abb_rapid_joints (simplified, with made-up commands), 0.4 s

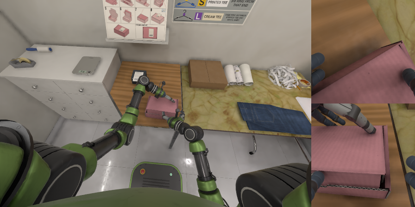R joints -15 -23 129 40 -55 72, 476 -72 850, 80 8 -59, 9 -100 -2, 107, tips 0 -61 147, 12 63 147, -12 63 146. L joints -9 26 72 66 -98 65, 622 -35 815, 20 -53 -82, -59 -74 33, 101, tips 0 61 145, 12 -57 147, -12 -58 147. Torso joints 539. Base. Camera 102 6 1532, 54 5 -84, 9 -100 0
T_ROB_R: MoveAbsJ [-15.1,-22.5,129.0,40.4,-55.3,72.4], v10, fine, tool0;
T_ROB_R: g_MoveTo 106.5;
T_ROB_R: Set_thumb [0.0,-60.7,146.6];
T_ROB_R: Set_index [11.5,63.1,146.7];
T_ROB_R: Set_middle [-11.5,62.8,146.4];
T_ROB_L: MoveAbsJ [-9.0,26.3,72.3,66.0,-98.2,64.9], v10, fine, tool0;
T_ROB_L: g_MoveTo 101.2;
T_ROB_L: Set_thumb [0.0,60.6,144.9];
T_ROB_L: Set_index [11.5,-57.5,146.7];
T_ROB_L: Set_middle [-11.5,-57.9,146.5];
Set_torso [539.5];
Set_base [0.0,0.0,0.0];

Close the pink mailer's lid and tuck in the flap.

T_ROB_R: MoveAbsJ [-17.2,-15.9,127.0,28.8,-64.0,81.8], v150, fine, tool0;
T_ROB_R: g_MoveTo 109.8;
T_ROB_R: Set_thumb [0.0,-63.7,145.8];
T_ROB_R: Set_index [11.5,63.6,146.7];
T_ROB_R: Set_middle [-11.5,63.1,146.4];
T_ROB_L: MoveAbsJ [-9.4,26.3,73.0,64.5,-98.6,64.3], v20, fine, tool0;
T_ROB_L: g_MoveTo 86.8;
T_ROB_L: Set_thumb [0.0,57.0,145.9];
T_ROB_L: Set_index [11.5,-57.9,146.7];
T_ROB_L: Set_middle [-11.5,-57.0,146.5];
Set_base [-0.2,0.0,0.0];
